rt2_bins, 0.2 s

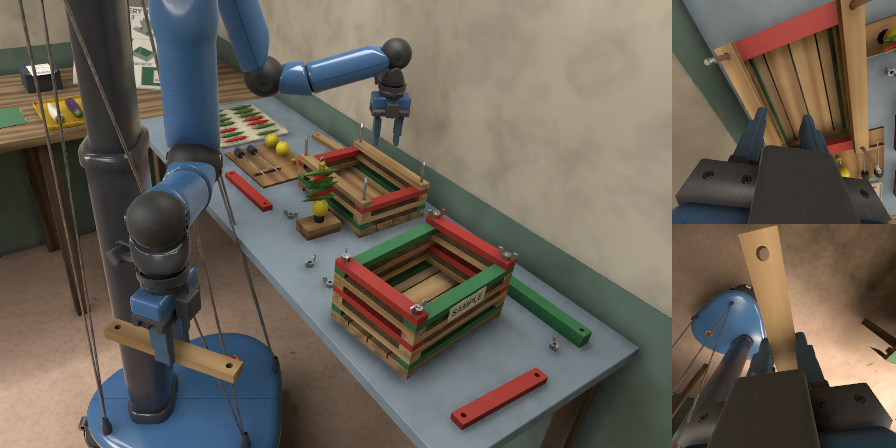R 81 -519 202, 0 0 -100, -40 -92 0, 29. L 498 224 202, 0 0 -100, -100 -3 0, 42. Base. Camera 244 -1155 843, 9 83 -55, 100 -6 7

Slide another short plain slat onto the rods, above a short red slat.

0 156 122 128 128 128 137 255 120 154 128 128 128 140 141 128 128 128
